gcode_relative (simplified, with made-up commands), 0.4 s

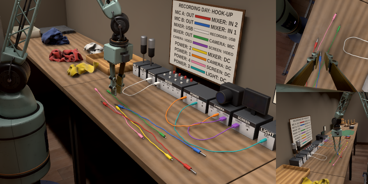R 503 -51 89, -4 9 -100, 90 43 0, 23. Base. Camera 106 -1404 686, 33 86 -40, 94 -35 1

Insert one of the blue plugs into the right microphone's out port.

G91 G1 X-3.8 Y1.5 Z-0.2 A-0.1 B-0.1 C1.0 S22.7
